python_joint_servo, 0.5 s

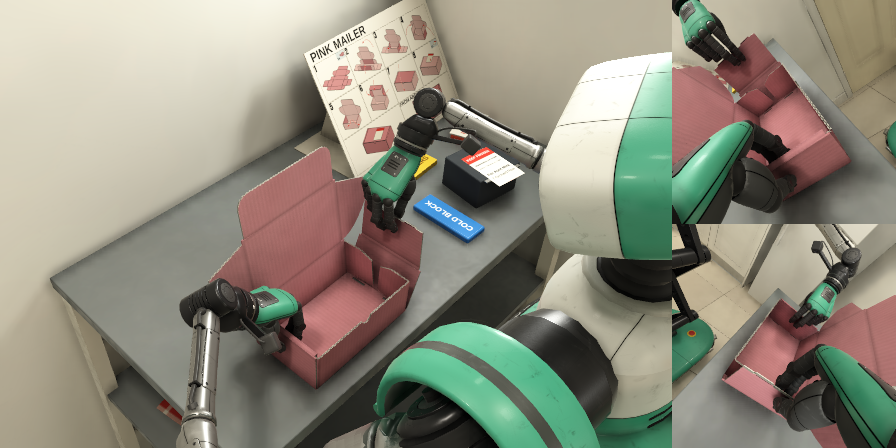R joints 43 36 -33 84 82 -93 -67, 479 -179 149, 1 -4 -100, -10 99 -4, 0, tips 15 41 123, 23 53 125, 6 53 125, -10 40 61, -21 40 56. L joints 42 39 -54 88 88 -62 -56, 456 89 58, 0 -9 -100, -11 99 -9, 3, tips 16 -38 122, 25 -55 124, 6 -56 124, -10 -43 56, -22 -42 51. Torso joints 378. Base. Camera -145 510 983, 55 -49 -67, -66 -75 0
right.servo_j([0.758, 0.625, -0.569, 1.473, 1.428, -1.625, -1.168])
right.gripper.move(0.000)
right.move_thumb(0.015, 0.041, 0.123)
right.move_index(0.023, 0.053, 0.125)
right.move_middle(0.006, 0.053, 0.125)
right.move_ring(-0.010, 0.040, 0.061)
right.move_little(-0.021, 0.040, 0.056)
left.servo_j([0.726, 0.689, -0.943, 1.532, 1.538, -1.075, -0.973])
left.gripper.move(0.003)
left.move_thumb(0.016, -0.038, 0.122)
left.move_index(0.025, -0.055, 0.124)
left.move_middle(0.006, -0.056, 0.124)
left.move_ring(-0.010, -0.043, 0.056)
left.move_little(-0.022, -0.042, 0.051)
torso.move(0.378)
base.move(0.000, 0.000, 0.000)

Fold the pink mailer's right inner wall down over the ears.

right.servo_j([0.832, 0.534, -0.757, 1.516, 1.184, -1.641, -0.995])
right.move_thumb(0.021, 0.079, 0.099)
right.move_index(0.019, 0.033, 0.114)
right.move_middle(0.004, 0.031, 0.110)
right.move_ring(-0.010, 0.041, 0.057)
right.move_little(-0.021, 0.040, 0.052)
left.servo_j([0.723, 0.680, -0.949, 1.511, 1.535, -1.073, -0.984])
left.gripper.move(0.000)
left.move_thumb(0.021, -0.074, 0.101)
left.move_index(0.019, -0.035, 0.114)
left.move_middle(0.005, -0.037, 0.113)
